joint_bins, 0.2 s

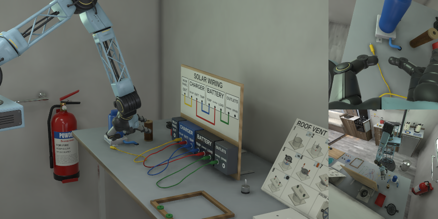R joints -5 55 -16 112 -83 -53 95, 718 90 79, 29 62 -73, 96 -19 21, 25, tips 0 -25 157, 30 125 157, 0 23 160, -30 121 161. Torso joints 660. Camera -490 -1793 780, 59 77 -25, 79 -61 0

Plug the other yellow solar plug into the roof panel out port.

118 131 125 123 113 138 138 41 128 128 128 128 128 128 128 128 128 128 129 127 128
